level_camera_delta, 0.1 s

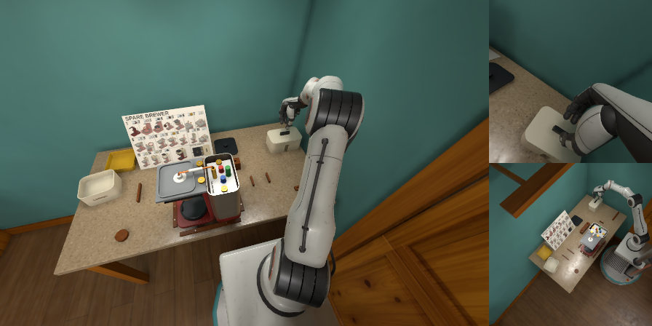R 233 641 820, -2 100 -3, -24 2 97, 29, tips 21 41 177, 34 92 179, 9 92 178, -14 57 94, -30 56 84. Base. Camera 827, 0 77 64, 100 0 0

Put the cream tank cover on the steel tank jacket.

R509521511502500499499t500500500i500500500m500500500r500500499l500501499 B500500500
